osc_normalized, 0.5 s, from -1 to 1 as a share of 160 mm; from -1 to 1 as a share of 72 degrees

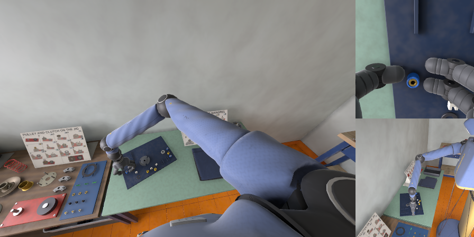R 625 245 790, 0 0 -100, 21 -98 0, 26, tips 0 -25 159, 15 23 160, -15 24 160. Base. Camera 136 -25 1734, 69 -21 -69, -29 -96 0

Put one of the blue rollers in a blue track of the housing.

[0.002, -0.001, -0.001, 0.000, 0.000, 0.000, 0.86, 0.000, 0.031, -0.002, 0.000, -0.046, -0.001, 0.000, -0.043, -0.003, 0.000, 0.000, 0.000]
